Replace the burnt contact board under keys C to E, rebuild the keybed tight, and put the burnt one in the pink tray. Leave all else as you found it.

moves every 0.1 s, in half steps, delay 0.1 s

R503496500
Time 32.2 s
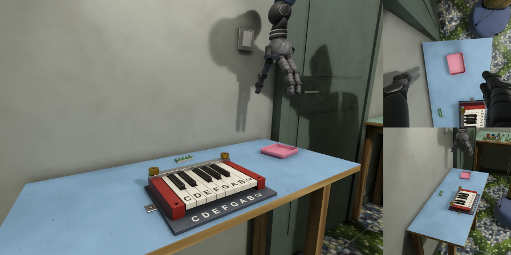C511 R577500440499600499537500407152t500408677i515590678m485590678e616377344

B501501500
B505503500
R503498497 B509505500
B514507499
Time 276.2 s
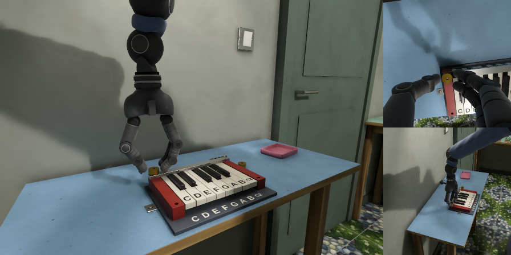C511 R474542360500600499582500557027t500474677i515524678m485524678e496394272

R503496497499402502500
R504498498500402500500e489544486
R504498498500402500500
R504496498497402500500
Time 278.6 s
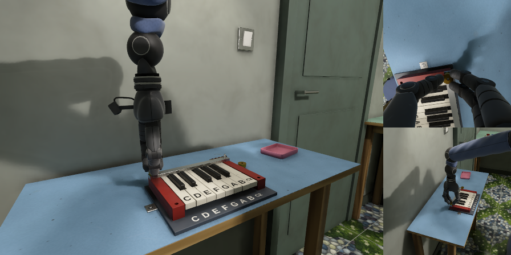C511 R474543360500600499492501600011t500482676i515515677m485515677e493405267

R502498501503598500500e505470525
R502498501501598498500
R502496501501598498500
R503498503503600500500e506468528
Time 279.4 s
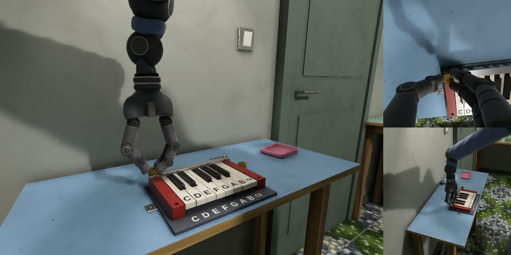C511 R473543360500600499599500513011t500482676i515515677m485515677e497388278

R504498501500598500500
R504496501501600498500e510470544
R506498499501598498500
R506498499503600500500
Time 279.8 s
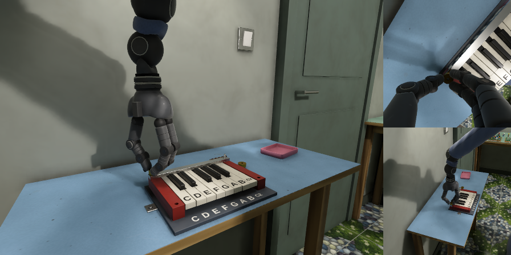C511 R473543361500600499582499442010t500482676i515515677m485515677e501380286

R506498499503600500500e512474546
R506498499501598498500
R506498499500598500500
R506500499500600500500
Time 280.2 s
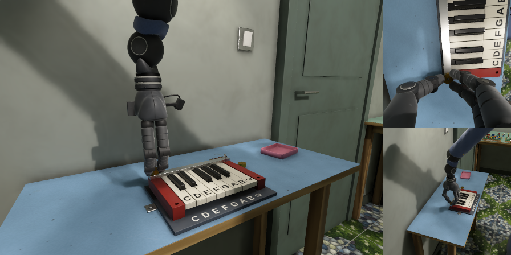C511 R474543361500600499519499402010t500483676i515514677m485516678e504372295

R504500498501600498500e515478554
R504500498501598498500t500513495i500491497
R503500497502598501500t500511496i500493498
R503502497502600501500t500507498i500496499m500490497
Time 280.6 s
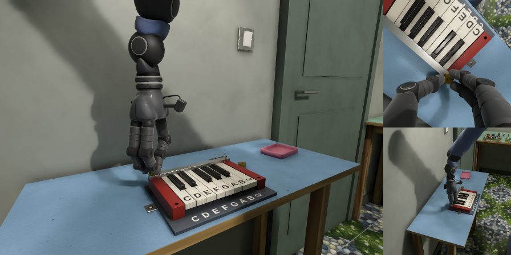C511 R474542361500600499446499416009t500484675i515513677m485518678e509366305

R501498498500500500500t500503499i500499500m500493497
Rt500501500i500501500m500494498
R501498498m500495498
Rm500496499
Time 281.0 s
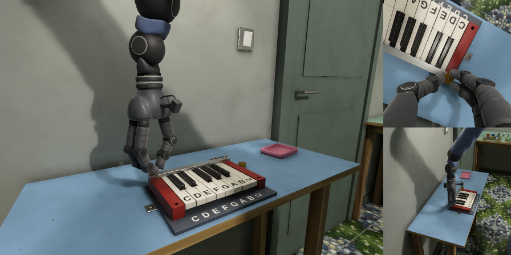C511 R474542361500600499438499422011t500483676i515515677m485517678e509366304

Ri500498500
hold
R501498498500512500500e491514498
R501498498500534500500e488518490
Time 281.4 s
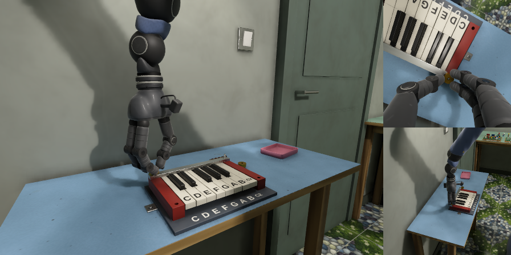C511 R474542361500600499437499422011t500483676i515515677m485517678e509366304

R501498498502544501500
R503500500502544501500
R503500500500538500500
R502500501500530500500t500503499i500501500
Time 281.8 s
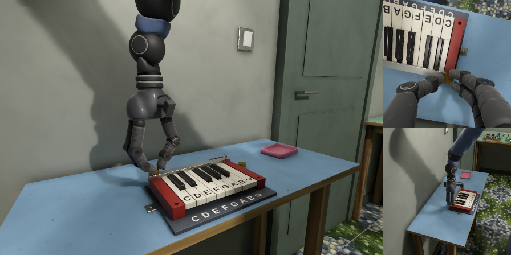C511 R475542361500600499416499446011t500483676i515513677m485518678e509365305

R502500501500518500500t500501500i500501500m500497499
R502498501t500499500m500499500
Rt500498500i500503501m500501500
R502498501502500501500t500497500i500504501m500502500
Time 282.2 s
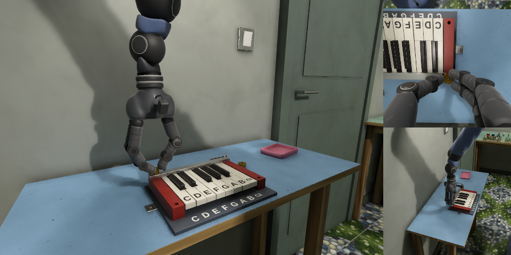C511 R475542360500600499410499456012t500482676i515513676m485520679e510364306

Rt500496500i500506501m500503500
Rt500492500i500513501m500507499
Ri500515501m500508499
Ri500515501m500505499
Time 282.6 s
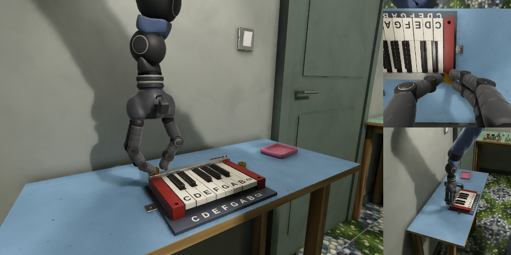C511 R475542361500600499410499456027t500475676i515522677m485525678e510364306

Ri500506501m500501500
R501488498i500500501
R503474500
R510468503500492500500
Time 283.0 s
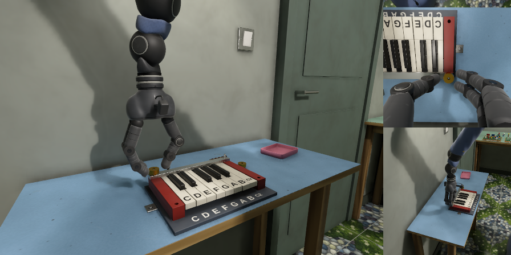C511 R474540361500600499410499456032t500473676i515528678m485527678e511363305

R522470508500478500500
R539478519500458500500e484520466
R557488531500436500500e456560431
R566496536500422500500e453568444
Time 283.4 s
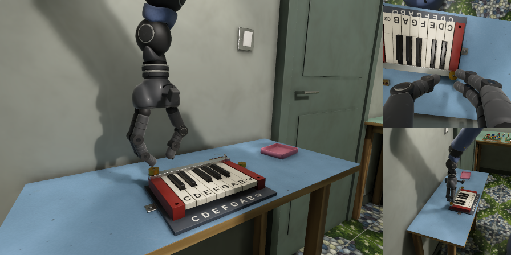C511 R481536364499600499423499436031t500473676i515527678m485526678e508366296

R571498537500420500500
R574496539500422500500
R574496539500422500500
R572496538501420498500
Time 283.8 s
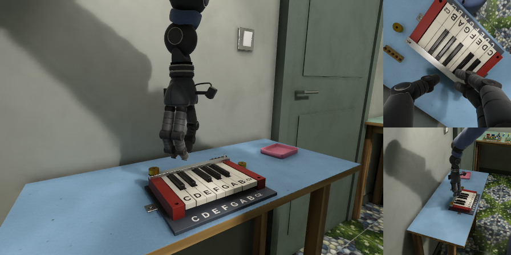C511 R498536374499600500481500402031t500473676i515527678m485526678e503374294

R571498537501420498500e483532525
R568498537500422500500
R569496536500422500500
R569496536500424500500
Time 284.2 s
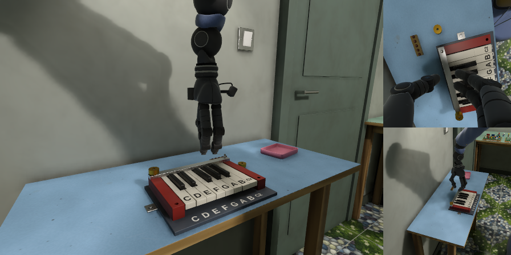C511 R513536383499600500540501409031t500473676i515527678m485526678e500380299

R567496534500424500500
R566498536500424500500e491530546
R566500536500424500500e500514560
R567504534500428500500e502512564
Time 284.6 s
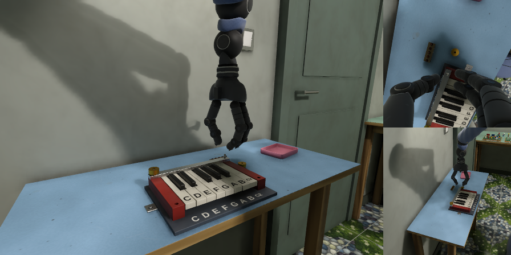C511 R525536390499600500580501440031t500473676i515527678m485526678e499384309

R555516527500440500500e496528556
R533536517501464498500e489544542
R515546507501484498500
R506540502500494500500
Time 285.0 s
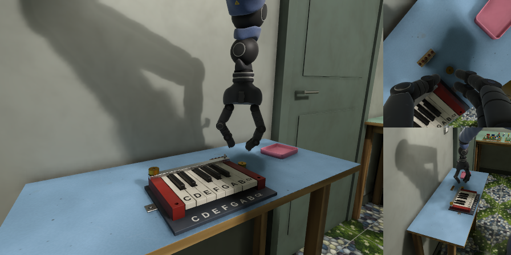C511 R535542395499600500596501473031t500473676i515527678m485526678e498391318

R503524500500498500500
hold
R503498497
hold
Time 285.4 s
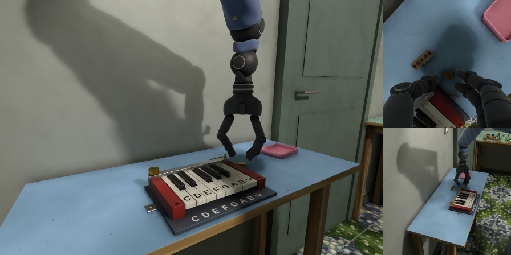C511 R535547396499600500597501475031t500473676i515527678m485526678e497393319

hold
hold
hold
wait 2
R501506498500502500500
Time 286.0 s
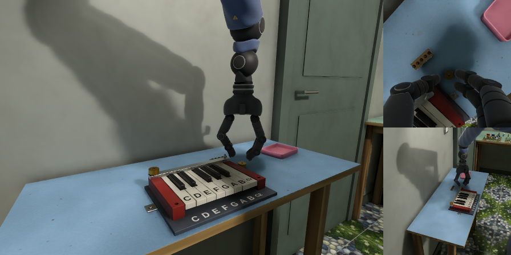C511 R535548396499600500597501475031t500473676i515527678m485526678e497393319

R503516500
R504524501500502500500
R506526499500504500500t500503500i500495499m500496500
R504520498t500504500i500494499m500495500
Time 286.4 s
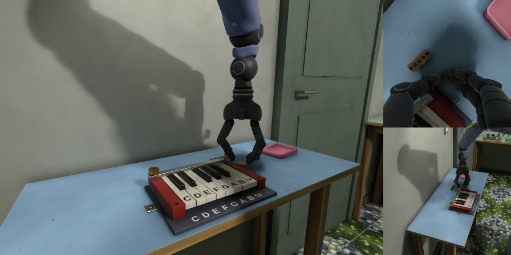C511 R535554396499600500596500472028t500474676i515525678m485525678e496397321

R503512497t500504500i500494500
Rt500504500i500496500m500495500
Rt500504500i500496500m500495500
Rt500504500i500495500m500495500
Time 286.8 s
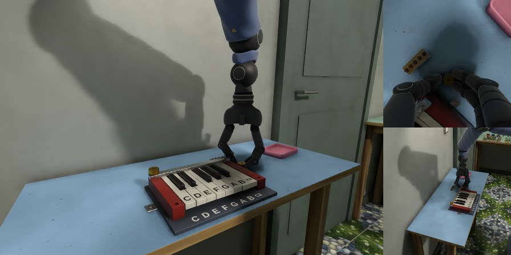C511 R535555395499600500596501472019t500478676i515520678m485520678e495399322

Rt500504500i500495500m500495500
Rt500499500i500495500m500500499
Rt500501500i500499500m500499500
Rt500506498i500496498m500495498
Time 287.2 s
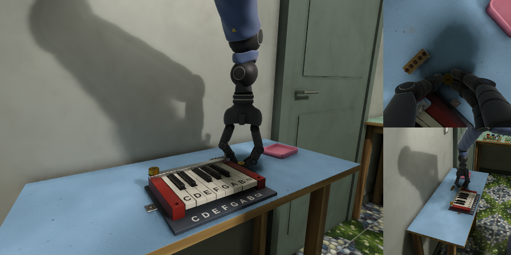C511 R535555395499600500596501472016t500479677i515516678m485519678e495399322

R503498500t500512495i500494497m500491497
Rt500511496
Ri500493497
hold
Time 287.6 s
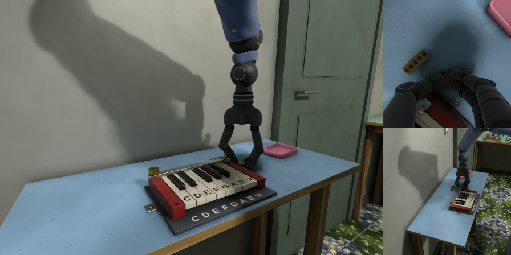C511 R535555396499600500596501472013t500481676i515516678m485517678e495399322

hold
R501496498i500493498
R501494498
R503488500
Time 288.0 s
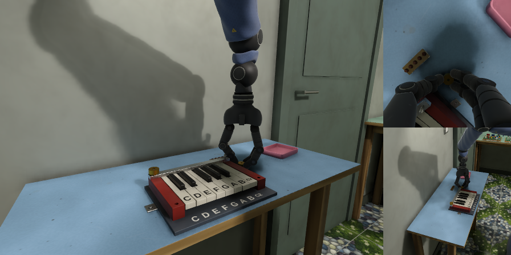C511 R535555395499600500596501472013t500481676i515516678m485517678e495399322

R503482500
R501470498
R501452498
R504440498
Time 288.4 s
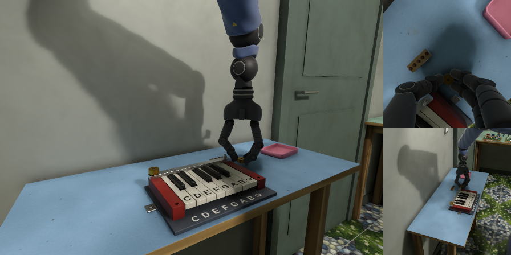C511 R535548396499600500596501472013t500481676i515516678m485517678e496394319

R504434498e514458486
R500442497500490500500i500492497m500491497
R498460496500476500500t500511496i500491497m500490497
R494478495500454500500t500512495i500490496m500489496
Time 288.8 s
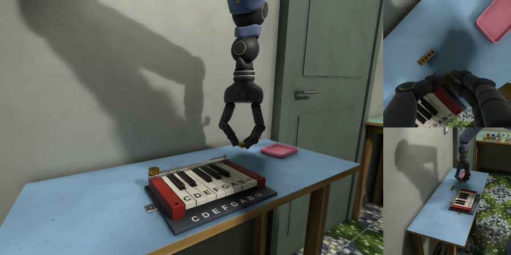C511 R535537395499600500598501481013t500481676i515516678m485517678e499387314

R488492493498428499500t500513495
R486496489498410499500e485526477
R484496487500402500500e486526476
R484496487500402500500e486528476
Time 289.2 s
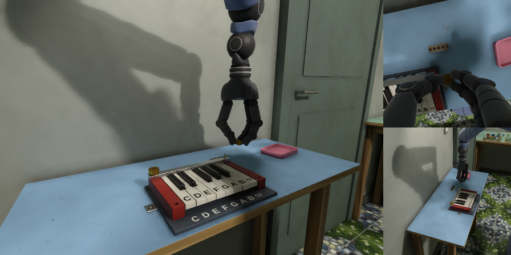C511 R531536393500600500585500552012t500482676i515515678m485517678e496391308

R484498487500404500500e486528479
R484498487499402502500
R484496487499402502500
R484496487500402500500
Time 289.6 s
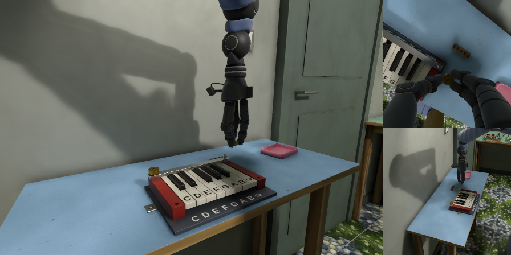C511 R528536391500600500536500593012t500482676i515515678m485517678e494396302

R483498486500402500500e491528477
R483498486499400502500e491524482
R486496489499402502500e490528484
R488496490500408500500e491528482
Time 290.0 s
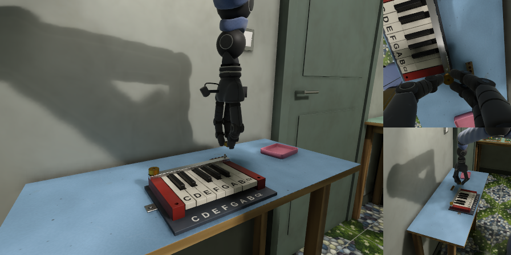C511 R523536388499600500462500592012t500482676i515515678m485517678e492402296

R489500491500426500500e493524487
R492504494500448500500e494522495
R498512496499474502500
R501516498499492502500
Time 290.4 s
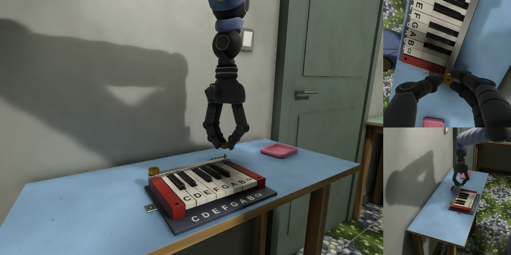C511 R521538386499600500427500569012t500482676i515515678m485517678e490406293

R503510500t500511496i500492497m500491497
R501500498500500500500t500509497i500493498m500493498
R503496497
hold
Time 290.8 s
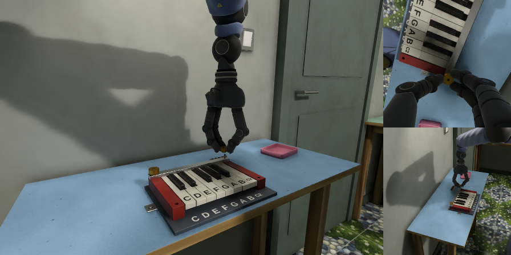C511 R521539386499600500427500568013t500481676i515516678m485517678e490407294

Ri500493497m500492497
hold
R504496501
R507496501
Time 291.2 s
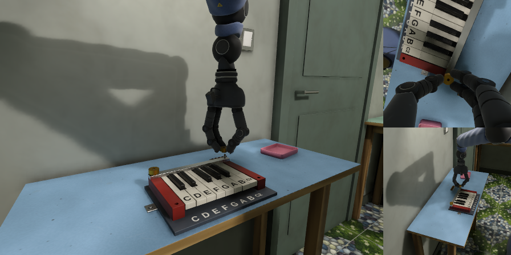C511 R521539387499600500427500569013t500481676i515516678m485517678e490407294

R508500499
R506504499
R503506500
R501506498
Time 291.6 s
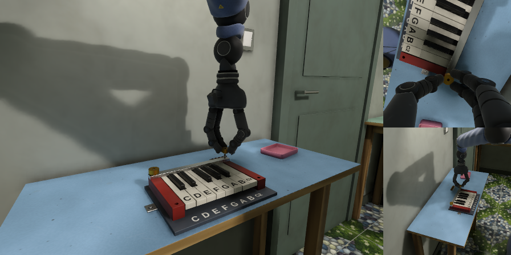C511 R522541387499600499427500569013t500481676i515516678m485517678e490408295

R501504498
R501504498
R503506500
R503506500
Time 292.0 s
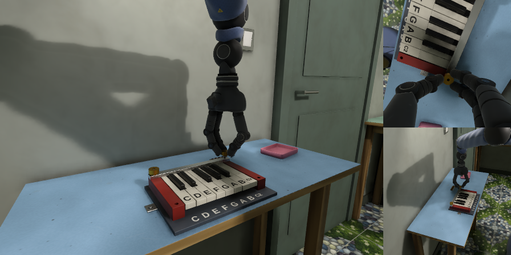C511 R522543387499600499427500569013t500481676i515516678m485517678e489410295

hold
hold
Ri500493497
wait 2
Ri500493498
hold
R504498498
hold
Ri500492497
Rt500512495i500490496m500490496
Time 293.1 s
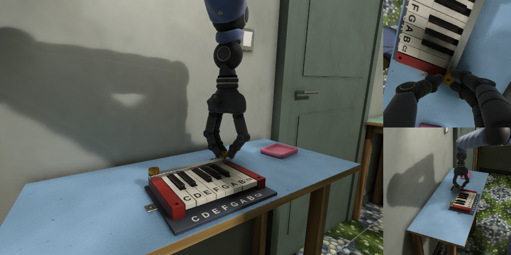C511 R522543387499600500427500569012t500482676i515516677m485517678e489410295

hold
Rm500490497
R503496500
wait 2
R504496498500540500500t500509497i500493498m500493498
R503498497500580500500
R501498498500594500500t500510496i500492497m500491497e506480512
R503496500500596500500t500511495i500490496m500490496
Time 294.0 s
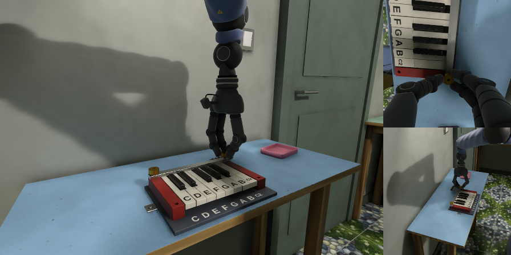C511 R522543386499600500476500597012t500482676i515516678m485517678e490407296

R503498500500594500500t500513495i500489496m500489496e506478515
R503498500500594500500
R504496498500596500500
R504498498500596500500e507476516
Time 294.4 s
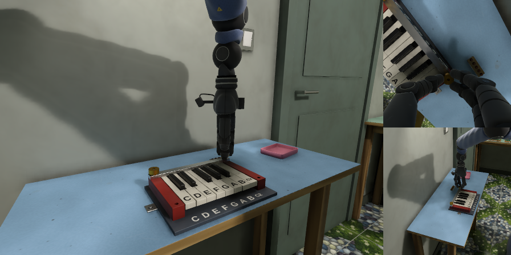C511 R521543387499600500538501593012t500482676i515516678m485516678e492401298

R506498499500596500500
R506496499500596500500
R506498499500594500500e507478516
R505498497500594500500
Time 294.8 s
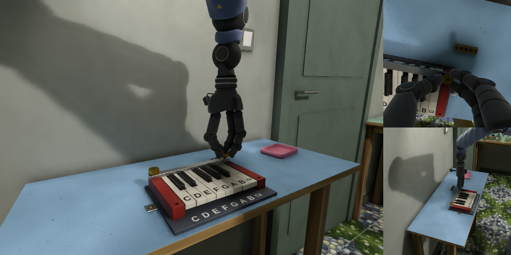C511 R521543387499600500590501544012t500481676i515515677m485516678e494394302

R507496498500596500500e511476522
R507498498500596500500
R505498497500596500500e511478522
R505496497500596500500
